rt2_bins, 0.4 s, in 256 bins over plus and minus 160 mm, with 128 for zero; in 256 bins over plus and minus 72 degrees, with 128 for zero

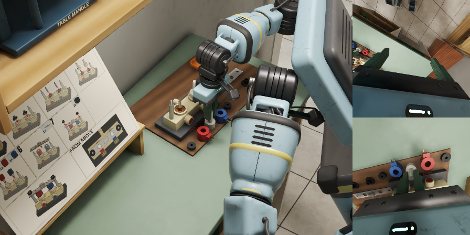R 506 -192 63, 0 0 -100, 40 92 0, 14. L 331 155 301, 0 0 -100, 0 100 0, 110. Base. Camera 320 846 1110, 19 -68 -71, -97 -26 -1

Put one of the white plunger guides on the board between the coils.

0 128 128 125 128 128 128 231 128 128 128 128 128 128 0 128 128 128
